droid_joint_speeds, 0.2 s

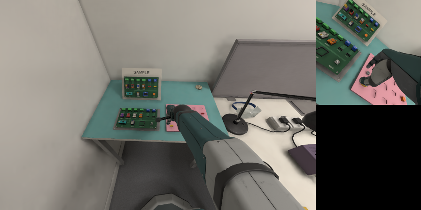R joints -89 22 102 19 10, 48 596 68, -10 2 -99, 15 99 0, 21, tips 15 21 125, 15 72 125, 7 43 74. Torso joints 477. Base. Head 83 49. Camera -51 250 605, 7 65 -76, 99 -11 0

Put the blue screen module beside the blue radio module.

[0.23, 0.10, -0.15, 0.02, -0.25, 0.75, 0.000, -0.010, 0.000, 0.000, 0.010, -0.002, 0.000, 0.000, 0.000, 0.000, -0.002, 0.000, 0.00, 0.00, 0.00]
